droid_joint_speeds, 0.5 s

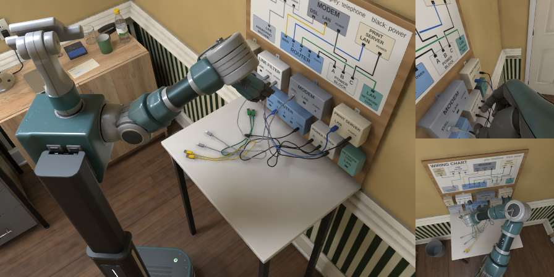R joints -1 128 -23 129 -117 88 18, 339 -543 368, 47 -55 -69, -76 -65 0, 10, tips 15 29 124, 15 65 125, 6 43 74, -10 40 66, -21 39 59. Torso joints 865. Base. Camera -626 -485 1248, 64 11 -76, 8 -99 -8

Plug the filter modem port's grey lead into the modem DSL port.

[-0.63, -0.31, 0.16, -0.28, -0.65, 0.05, 0.23, 0.91, 0.000, -0.007, 0.003, -0.001, 0.008, 0.003, 0.000, 0.000, 0.003, 0.000, 0.000, 0.004, 0.000, -0.001, 0.003, 0.000, 0.000, 0.000, 0.000]
